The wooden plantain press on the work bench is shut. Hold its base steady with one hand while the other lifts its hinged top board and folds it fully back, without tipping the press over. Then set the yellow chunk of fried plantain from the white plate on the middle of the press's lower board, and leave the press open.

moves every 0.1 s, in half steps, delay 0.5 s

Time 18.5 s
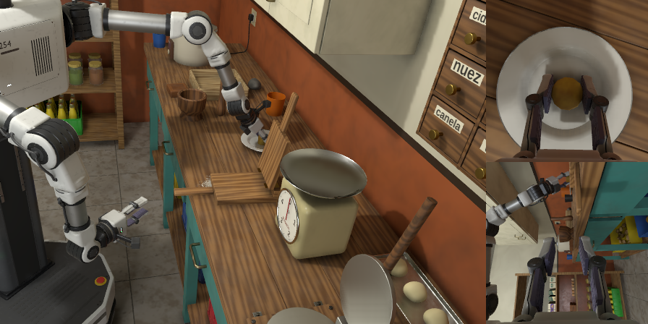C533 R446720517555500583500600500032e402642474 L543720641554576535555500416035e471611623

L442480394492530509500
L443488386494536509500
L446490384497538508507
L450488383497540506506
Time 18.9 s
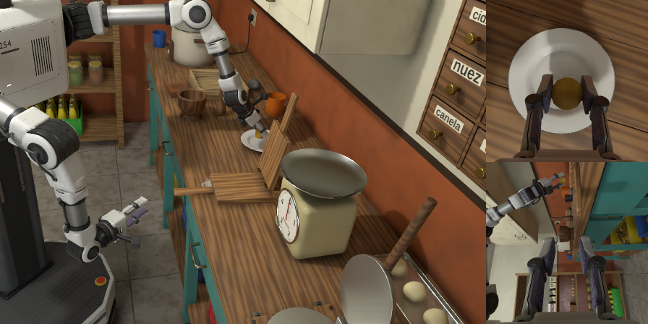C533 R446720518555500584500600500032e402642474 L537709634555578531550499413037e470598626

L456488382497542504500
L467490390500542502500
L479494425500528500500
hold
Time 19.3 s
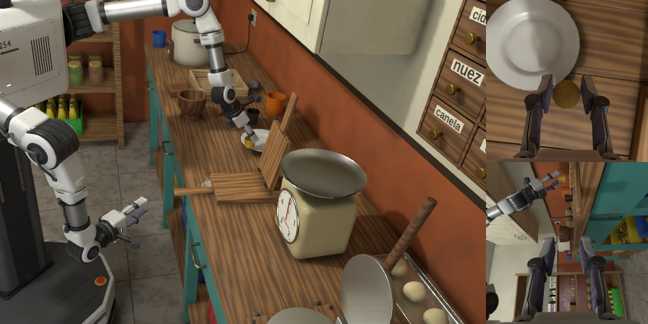C533 R446720517555500584500600500032e402642474 L527706613555581517530499405036e469589619

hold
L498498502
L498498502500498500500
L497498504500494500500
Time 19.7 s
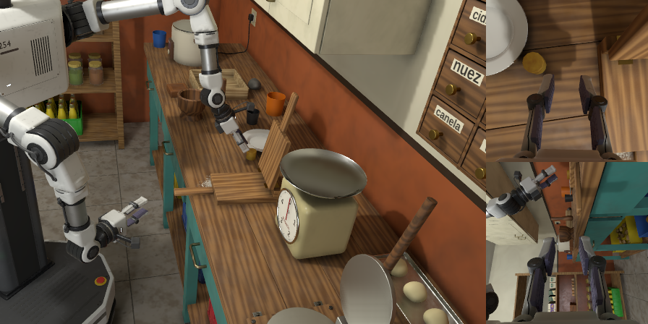C533 R446720517555500583500600500032e402642474 L521705594557582504507499400033e467586608

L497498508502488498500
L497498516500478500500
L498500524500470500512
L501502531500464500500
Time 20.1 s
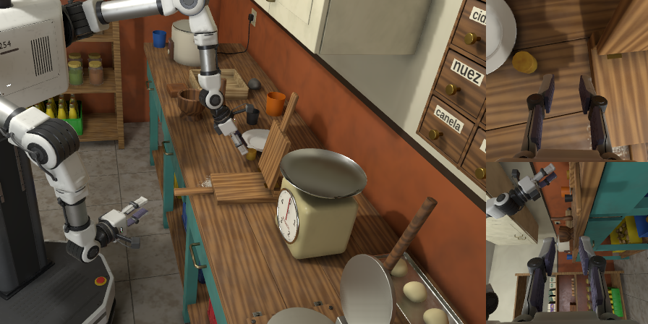C533 R446720518555500583500600500032e402642474 L521705594557582503506499400033e467586607

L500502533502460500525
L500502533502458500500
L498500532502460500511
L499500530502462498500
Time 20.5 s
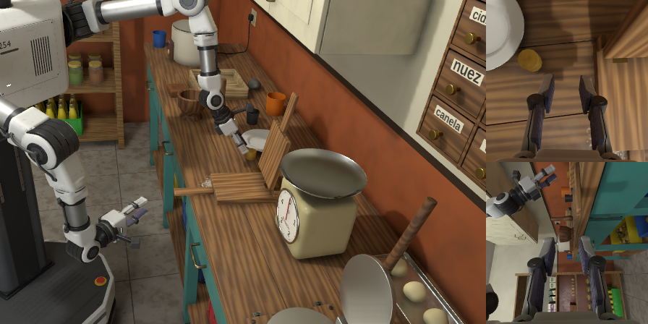C533 R446720517555500583500600500032e402642474 L521705596556582510519499402034e467586606

L498500524502468498500
L497500518502476500500
L496498511500486500500
hold
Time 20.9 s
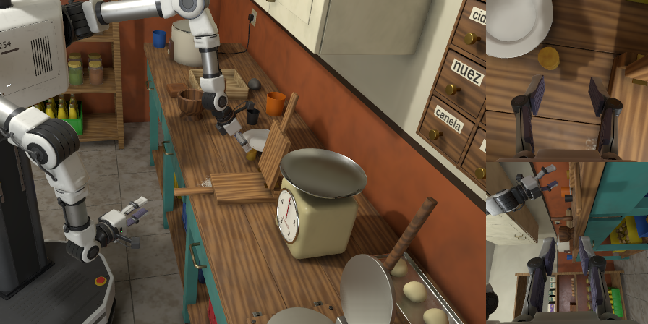C533 R446720517555500583500600500032e402642474 L522706602551582524544499410068e468588604

hold
hold
L503508505502500500500
L510520510502500500497
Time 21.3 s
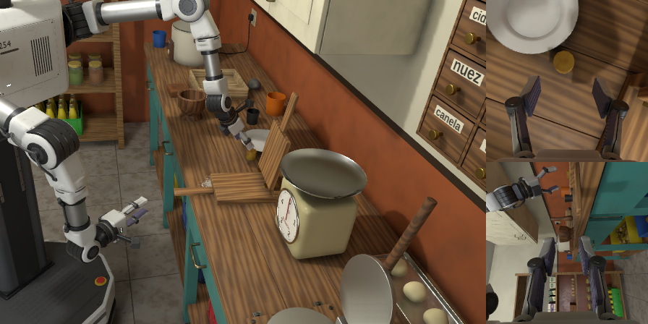C533 R446720517555500583500600500032e402642474 L522706606547582533558500419068e468589603

L520538516
L525548521500500500488
L528554523
L528552523500500498496
L523542518500500498500
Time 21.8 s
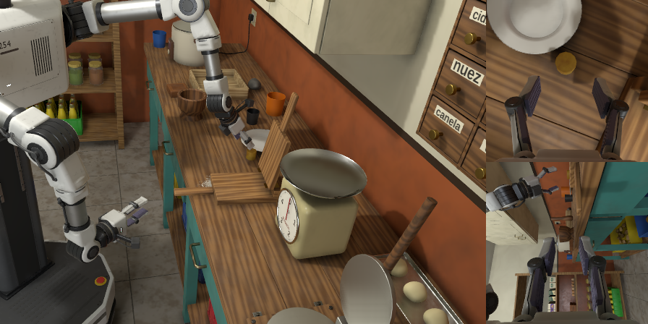C533 R446720517555500583500600500032e402642474 L522707607546582534559500419068e468591603

L516530513
L507514507
L500504502
hold
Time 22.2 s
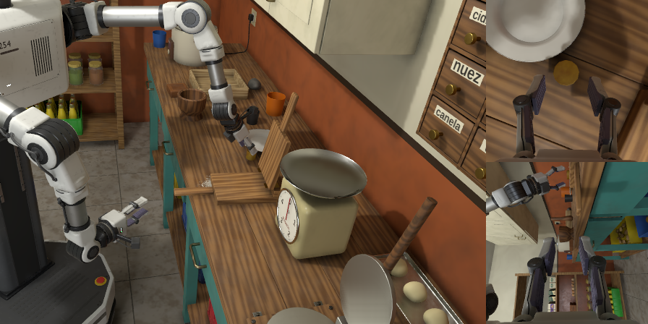C533 R446720517555500583500600500032e402642474 L528717611546582534559501419053e471602603

hold
L496498499500500500483
hold
hold
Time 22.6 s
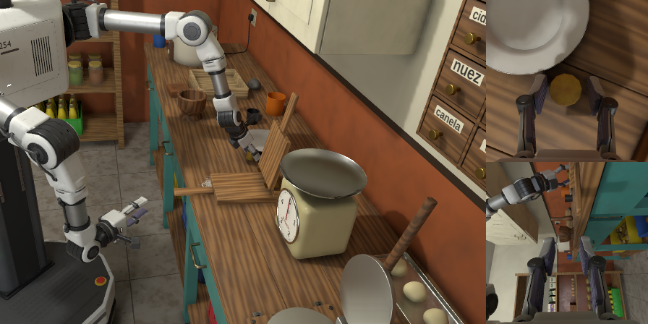C533 R446720517555500583500600500032e402642474 L531723613546582534559501419052e471607603

hold
L494492499500500500497
L492480499
L487462492
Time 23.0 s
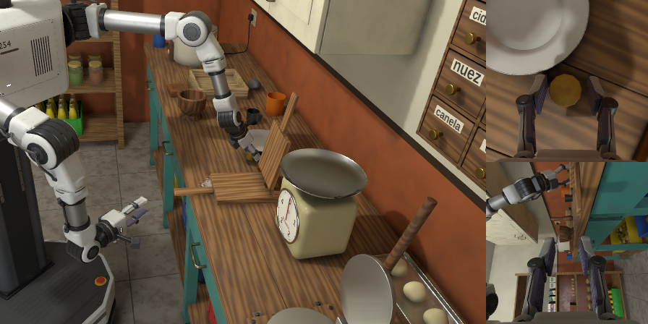C533 R446720517555500583500600500032e402642474 L531723613546582534559501419047e471607603

L481442482500502500500
L468436466500508502500
L455442443499516506500
L445458421501524508500
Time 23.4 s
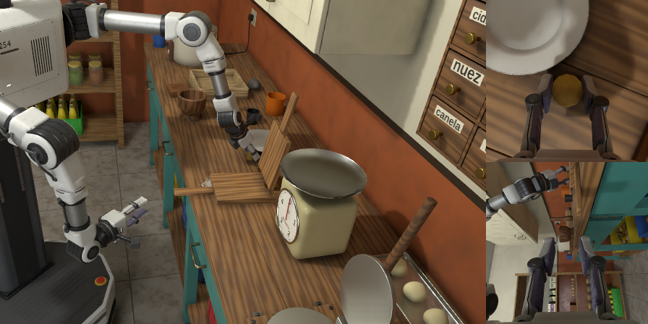C533 R446720517555500583500600500032e402642474 L531722613546582534559501419036e471606604

L444470405500530510500
L448480397502534511500
L456482393501538506500
L471482389502538502500
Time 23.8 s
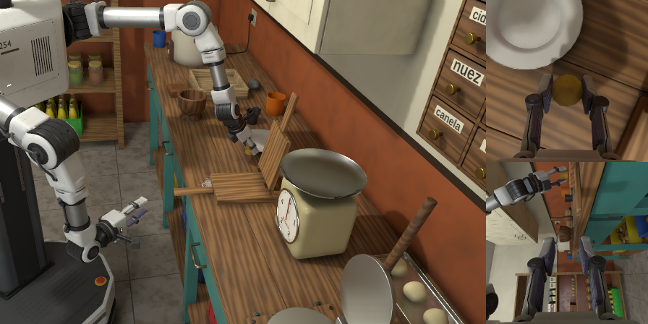C533 R446720517555500584500600500032e402642474 L527712609547582532556501417036e469594603

L488480388498538498500
L508480390497536495500
L525484397496532491500
L530498414494524491500
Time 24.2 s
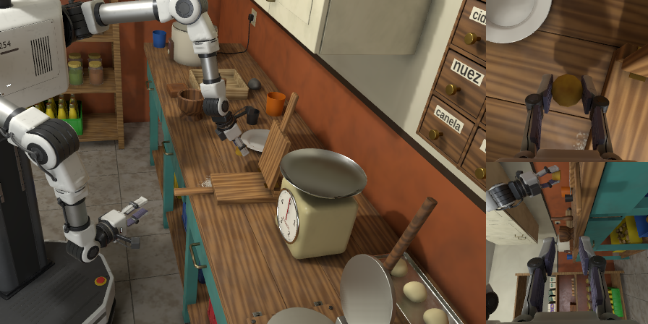C533 R446720517555500584500600500032e402642474 L518707591547585524539504408036e465587591

L523520441495516493500
L512534466494510497500
L505536485496506497500
L499526496
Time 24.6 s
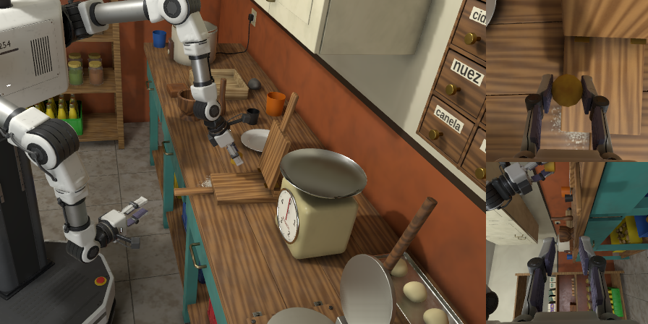C533 R446720517555500583500600500032e402642474 L517704571553584512516503401036e460585578

hold
hold
hold
L498506502
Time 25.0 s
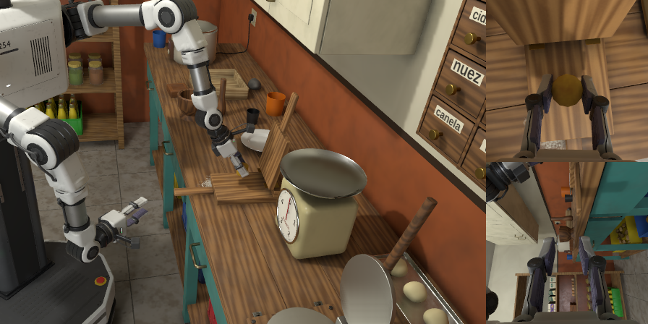C533 R446720517555500583500600500032e402642474 L521708560557582504507500400036e460592574

L499516504
L499524504
L499524504
L498516502
